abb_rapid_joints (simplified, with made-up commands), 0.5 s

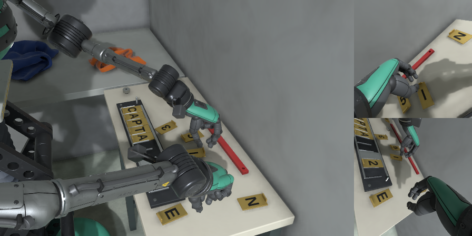R joints 14 76 -41 103 90 -31 -31, 421 -324 75, 4 2 -100, 76 64 4, 11, tips 15 34 124, 23 59 125, 6 59 125, -10 40 66, -22 39 59. L joints 43 -1 -65 65 6 -63 56, 521 -101 39, 1 0 -100, -99 15 -2, 12, tips 15 -33 124, 24 -60 125, 6 -60 125, -10 -40 66, -22 -39 59. Torso joints 361. Camera 228 -741 608, 26 78 -57, 95 -32 0
T_ROB_R: MoveAbsJ [14.3,76.0,-40.7,102.7,89.6,-30.6,-31.0], v10, fine, tool0;
T_ROB_R: g_MoveTo 10.9;
T_ROB_R: Set_thumb [15.3,33.5,124.3];
T_ROB_R: Set_index [23.3,59.5,125.1];
T_ROB_R: Set_middle [6.4,59.4,124.7];
T_ROB_R: Set_ring [-9.7,40.4,65.6];
T_ROB_R: Set_little [-21.6,38.7,59.5];
T_ROB_L: MoveAbsJ [43.1,-0.7,-65.3,65.2,6.2,-62.8,56.2], v10, fine, tool0;
T_ROB_L: g_MoveTo 11.8;
T_ROB_L: Set_thumb [15.5,-33.1,124.1];
T_ROB_L: Set_index [23.9,-60.3,125.4];
T_ROB_L: Set_middle [6.0,-59.6,124.8];
T_ROB_L: Set_ring [-9.8,-40.4,66.1];
T_ROB_L: Set_little [-21.7,-39.1,59.1];
Set_torso [360.7];

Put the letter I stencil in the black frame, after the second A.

T_ROB_R: MoveAbsJ [14.3,76.0,-40.8,102.7,89.5,-30.6,-31.2], v10, fine, tool0;
T_ROB_R: g_MoveTo 10.7;
T_ROB_R: Set_thumb [15.4,33.4,124.3];
T_ROB_R: Set_index [23.3,59.3,125.0];
T_ROB_R: Set_middle [6.3,59.4,124.7];
T_ROB_R: Set_ring [-9.8,40.6,65.2];
T_ROB_R: Set_little [-21.4,38.7,59.5];
T_ROB_L: MoveAbsJ [42.5,-1.2,-65.7,63.2,5.4,-61.0,56.6], v30, fine, tool0;
T_ROB_L: g_MoveTo 12.2;
T_ROB_L: Set_thumb [15.4,-32.7,124.1];
T_ROB_L: Set_index [23.9,-60.7,125.4];
T_ROB_L: Set_middle [5.9,-59.6,124.9];
T_ROB_L: Set_ring [-9.8,-40.4,66.2];
T_ROB_L: Set_little [-21.5,-39.1,58.4];
